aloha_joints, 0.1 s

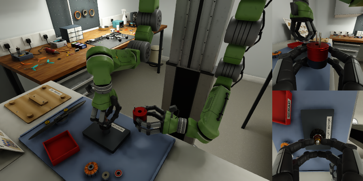R joints -9 -12 47 74 126 140 -46, 470 -132 100, 0 0 -100, -100 -2 0, 12, tips 18 -13 130, 18 14 130, -18 6 130, -18 -6 130. L joints 0 -12 -8 89 122 -88 4, 369 -42 90, 29 -96 0, -96 -29 0, 50, tips 19 32 146, 18 -33 146, -18 -33 146, -18 33 145. Torso joints 830. Base. Camera 784 212 549, -69 -46 -56, -56 83 0
[0.001, -0.212, -0.135, 1.561, 2.127, -1.540, 0.078, 0.40, 0.019, 0.032, 0.146, 0.018, -0.033, 0.146, -0.018, -0.033, 0.146, -0.018, 0.033, 0.145, -0.166, -0.206, 0.819, 1.296, 2.199, 2.446, -0.795, 0.09, 0.018, -0.013, 0.130, 0.018, 0.014, 0.130, -0.018, 0.006, 0.130, -0.018, -0.006, 0.130, 0.830, 0.000, 0.000, 0.000]

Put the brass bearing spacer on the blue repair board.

[0.001, -0.214, -0.135, 1.563, 2.128, -1.541, 0.079, 0.28, 0.019, -0.008, 0.129, 0.017, 0.022, 0.112, -0.019, 0.022, 0.113, -0.019, -0.021, 0.118, -0.166, -0.204, 0.833, 1.280, 2.181, 2.467, -0.811, 0.00, 0.018, -0.010, 0.128, 0.018, 0.011, 0.128, -0.018, 0.001, 0.128, -0.018, -0.001, 0.128, 0.830, 0.000, 0.000, 0.000]
